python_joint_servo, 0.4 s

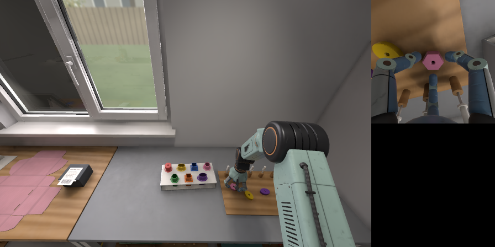R joints 5 50 95 2 31 -46, 519 -49 35, -1 1 -100, 77 64 0, 50, tips 0 -33 147, 28 16 147, -29 17 147. Torso joints 310. Base. Camera 57 213 799, 81 3 -58, 4 -100 0
arm.servo_j([0.095, 0.864, 1.654, 0.029, 0.545, -0.809])
arm.gripper.move(0.050)
arm.move_thumb(0.000, -0.033, 0.147)
arm.move_index(0.028, 0.016, 0.147)
arm.move_middle(-0.029, 0.017, 0.147)
torso.move(0.310)
base.move(0.000, 0.000, 0.000)

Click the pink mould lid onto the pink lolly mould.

arm.servo_j([0.095, 0.884, 1.649, 0.030, 0.529, -0.811])
arm.gripper.move(0.034)
arm.move_thumb(0.000, -0.024, 0.147)
arm.move_index(0.020, 0.011, 0.147)
arm.move_middle(-0.023, 0.013, 0.147)
